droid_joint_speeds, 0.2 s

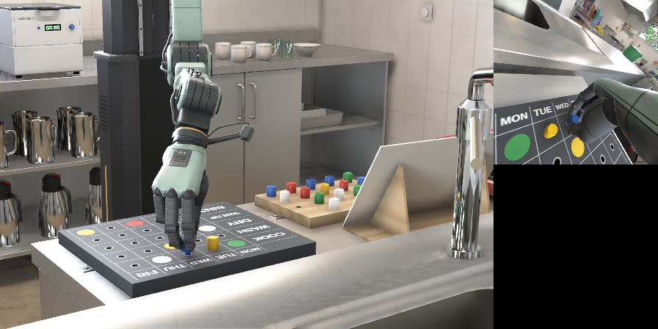R joints 27 24 69 -16 -59 27, 657 -332 32, 0 0 -100, 64 -77 0, 12, tips 19 40 148, 30 71 149, 8 71 150, -13 52 68. Torso joints 784. Camera 1855 -1032 511, -80 55 -24, 57 82 1

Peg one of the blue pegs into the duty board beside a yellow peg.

[0.00, 0.00, -0.10, -0.02, 0.10, 0.03, 1.00, 0.000, 0.000, 0.000, 0.000, 0.000, 0.000, 0.000, 0.000, 0.000, 0.000, 0.000, 0.000, 0.000]
